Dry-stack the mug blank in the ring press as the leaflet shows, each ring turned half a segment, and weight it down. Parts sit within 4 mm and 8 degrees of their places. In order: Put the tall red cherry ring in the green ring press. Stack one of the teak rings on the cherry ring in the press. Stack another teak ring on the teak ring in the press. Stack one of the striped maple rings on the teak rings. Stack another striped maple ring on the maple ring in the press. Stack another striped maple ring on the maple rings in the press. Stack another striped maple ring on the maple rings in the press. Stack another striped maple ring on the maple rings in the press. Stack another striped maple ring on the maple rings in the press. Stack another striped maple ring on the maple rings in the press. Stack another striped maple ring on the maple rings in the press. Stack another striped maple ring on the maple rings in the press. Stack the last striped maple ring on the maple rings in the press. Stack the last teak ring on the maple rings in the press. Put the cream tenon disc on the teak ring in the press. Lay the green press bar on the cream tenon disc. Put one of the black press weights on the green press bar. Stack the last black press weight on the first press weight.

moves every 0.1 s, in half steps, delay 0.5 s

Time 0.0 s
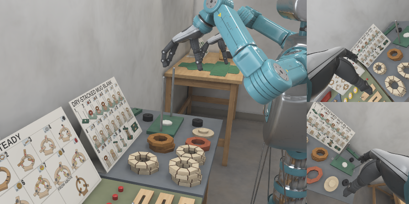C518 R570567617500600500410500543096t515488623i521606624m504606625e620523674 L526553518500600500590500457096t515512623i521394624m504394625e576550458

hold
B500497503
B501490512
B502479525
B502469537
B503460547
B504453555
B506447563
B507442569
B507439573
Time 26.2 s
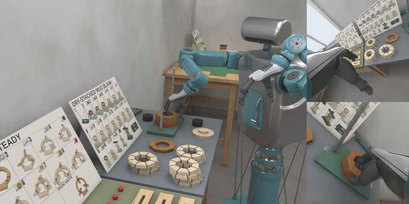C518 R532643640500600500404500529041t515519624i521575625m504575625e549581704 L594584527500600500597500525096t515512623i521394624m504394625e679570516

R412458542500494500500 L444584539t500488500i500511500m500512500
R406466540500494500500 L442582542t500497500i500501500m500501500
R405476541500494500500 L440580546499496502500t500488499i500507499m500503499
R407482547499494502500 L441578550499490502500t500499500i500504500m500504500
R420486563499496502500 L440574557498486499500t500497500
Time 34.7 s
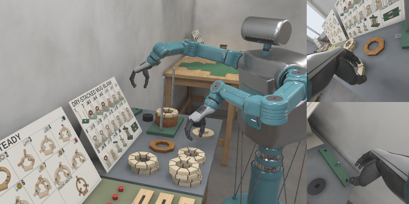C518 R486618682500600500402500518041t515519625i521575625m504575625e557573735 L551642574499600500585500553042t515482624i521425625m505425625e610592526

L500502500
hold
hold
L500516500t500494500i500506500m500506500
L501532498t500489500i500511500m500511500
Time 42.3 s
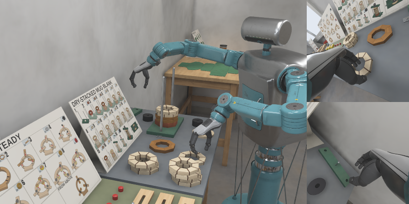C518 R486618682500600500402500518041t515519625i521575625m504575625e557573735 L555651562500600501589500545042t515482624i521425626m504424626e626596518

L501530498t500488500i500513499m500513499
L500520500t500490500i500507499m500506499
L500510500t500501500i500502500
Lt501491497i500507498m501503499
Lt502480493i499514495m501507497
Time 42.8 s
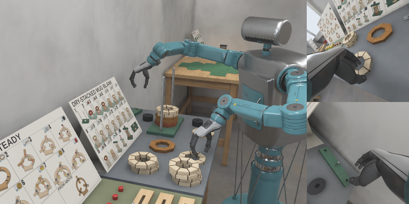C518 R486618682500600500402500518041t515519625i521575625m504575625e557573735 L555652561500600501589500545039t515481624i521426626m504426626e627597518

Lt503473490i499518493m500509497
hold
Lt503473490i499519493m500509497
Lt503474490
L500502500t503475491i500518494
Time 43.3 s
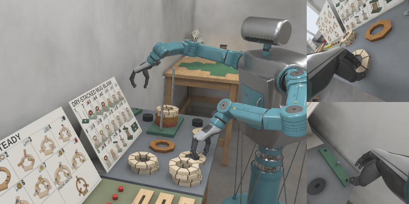C518 R486618682500600500402500518041t515519625i521575625m504575625e557573735 L555657561500600501589500545020t515472624i521438625m504437625e627599518

L500500500t503477492i500516494m501508497
L499490506t503478492m501507497
L497478516500502500500t502479493i499515495
L490464537500504500500t502480493i499514495
L487456560500506500500t502480494m500506498e448484523
L485452579500508500500
L484450587498510499500
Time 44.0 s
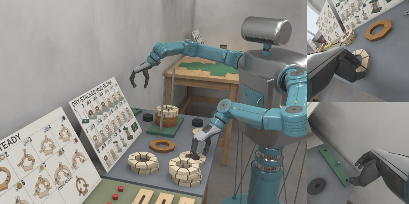C518 R486618682500600500402500518041t515519625i521575625m504575625e557573735 L555657561500600500589500545018t515471624i521438625m504438625e627599518

L485450594500512500500
L488454597500512500500
L490456598500512500500e430482559
L492458597500514500500e435480563
L491460599500514500500e438480567
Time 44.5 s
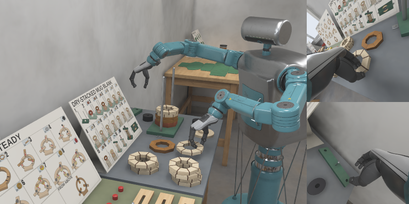C518 R486618682500600500402500518041t515519625i521575625m504575625e557573735 L553648573500600501591500541019t515471624i521438625m504437625e617596522

L490462598500514500500e442480573
L486466601500514500500e446480577
L482468601502514501500e454482580
L474476600502514501500e459484583
L464484596499512502500
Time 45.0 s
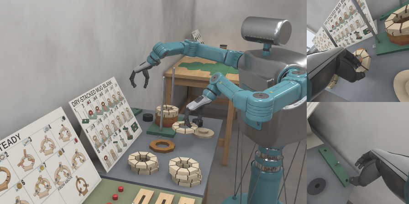C518 R486618682500600500402500518041t515519625i521575625m504575625e557573735 L549636598500600500595500531019t515471624i521438625m504437625e599592537

L455496587499510502500
L449504576502510501500
L452510560
L462510542501504503500e491488544
L476510524e496480524
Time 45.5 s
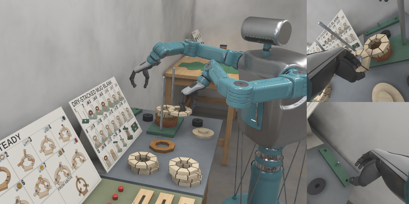C518 R486618682500600500402500518041t515519625i521575625m504575625e557573735 L545627625500600500598500518019t515471624i521438625m504437625e585587558

L489506510e499484508
Le499492502
hold
hold
hold
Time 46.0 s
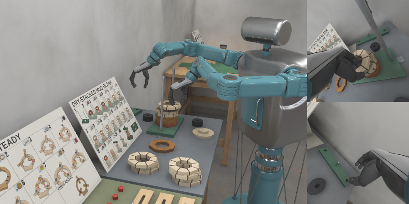C518 R486618682500600500402500518041t515519625i521575625m504575625e557573735 L533628644501600500599499511019t515471624i521438625m504437625e580586576

hold
L500510500t501490498i500507498m500503499
L500518500t499500500i500501500m500501500
L500516500t500501500i500499500m500499500
L500510500t500501500i500498500m500498500
Lt500501500i500498500m500497500
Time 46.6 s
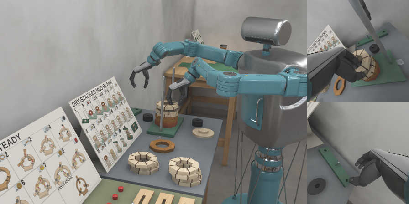C518 R486618682500600500402500518041t515519625i521575625m504575625e557573735 L532629645500600500599500511019t515471624i521438625m504437625e580584578

Lt500502500i500497500m500497500
Lt500508500i500491500m500492500
Lt500509500i500490500m500491500
Lt500505500
hold
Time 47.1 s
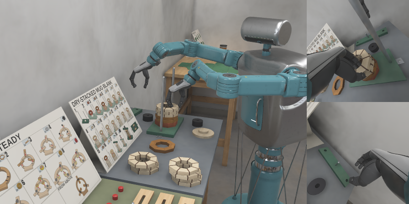C518 R486618682500600500402500518041t515519625i521575625m504575625e557573735 L532632645500600500599500511022t515474625i521437626m504436626e580585578

hold
L500476496
L502454486
L510458452
L517478418498502499500e518488418
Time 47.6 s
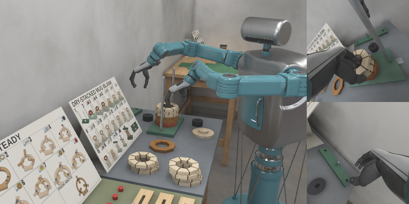C518 R486618682500600500402500518041t515519625i521575625m504575625e557573735 L532632645500600500599500511041t515482625i521426626m504426626e580586578

L516498394500504500500e529498399
L516510389501504498500e538506394
L508518388499504497500e544514399
L494520388499506497500e549514408
L481520389500506500500e552514420
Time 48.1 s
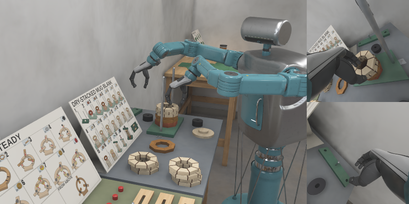C518 R486618682500600500402500518041t515519625i521575625m504575625e557573735 L533625641499600500599501511041t515482625i521425626m504425626e581583573

L473522392500506500500e552514431
L463522394500506500500e546512446
L456524397e538512458
L451522398500504500500e532510468
L450522399500506500500e526510476
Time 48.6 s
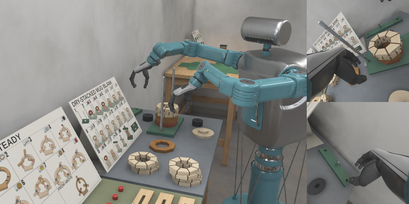C518 R486618682500600500402500518041t515519625i521575625m504575625e557573735 L535627612500600500600500507041t515482625i521425626m504425626e591584546

L450522399500506500500e518510484
L451522398499506502500e511510490
L453522398499506502500e507510494
L456520397499504502500e499510502
L459520399499504502500e495510507
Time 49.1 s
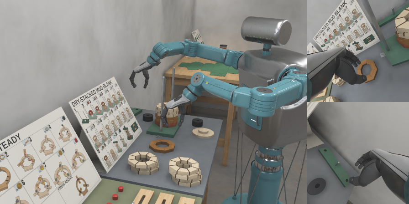C518 R486618682500600500402500518041t515519625i521575625m504575625e557573735 L527633586500600501600500503041t515482625i521425626m504425626e602588533

L464520403
L472520420
L479516438498502499500
L486510461
L493508482
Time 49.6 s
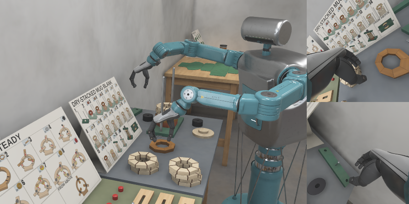C518 R486618682500600500402500518041t515519625i521575625m504575625e557573735 L513639556500600501600500497041t515482625i521425626m504425626e605590531

L498504495499500502500
hold
hold
hold
L500516500t501493500i500507500m500506500
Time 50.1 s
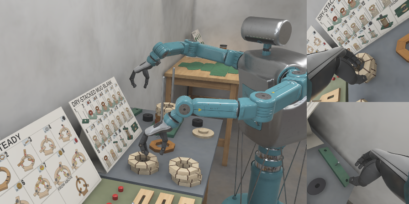C518 R486618682500600500402500518041t515519625i521575625m504575625e557573735 L506643538501600501600500494041t515482625i521425626m504425626e601593535

L500532500t501487500i500513500m500512500
L500532500t500487500i500513500m500513500
L500520500t500495499i500504499m500502499
L500510500t501487496i500508497m500503498
Lt502477492i499514495m500506497
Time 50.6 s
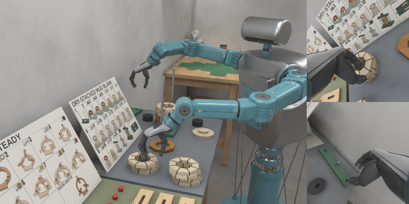C518 R486618682500600500402500518041t515519625i521575625m504575625e557573735 L505644537500600500600500494041t515482625i521425626m504425626e601593535

Lt503473490i499517494m500509497
Li499517494
Lt503473490i499518494m500509497
hold
hold
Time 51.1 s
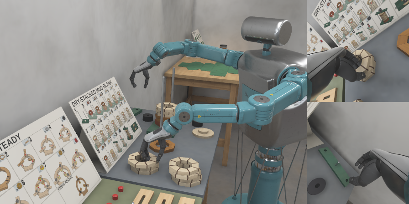C518 R486618682500600500402500518041t515519625i521575625m504575625e557573735 L506650537500600500600500494020t515471624i521436625m504435625e601596535

L506492507t503474490i500517494m501507497
L512482518t503476491i500516494
L523474543
L534470567500502500500t503478492i500515494
L546468584500504500500e528478471
L555466590500504500500i500515495
L561468590503506499500t503477492
L563470589503506499500
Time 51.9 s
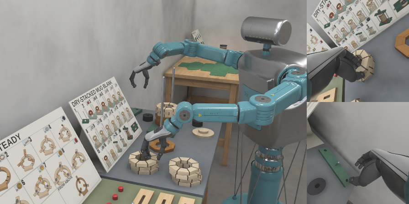C518 R486618682500600500402500518041t515519625i521575625m504575625e557573735 L506649538500600500600500494018t515470624i520437625m504436625e602595534

L566470588501506498500
L569470587500508500500
L571470586500508500500e504484495
L572472584501508498500e497482501
L569472587501508498500e488484508
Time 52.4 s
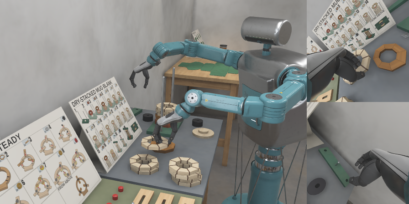C518 R486618682500600500402500518041t515519625i521575625m504575625e557573735 L519640560499600500600501491018t515470624i521437625m504436625e609591527

L563472591501508498500
L554474596501508498500
L541472601501508498500
L521474606500508500500
L500478609500506500500e429482576
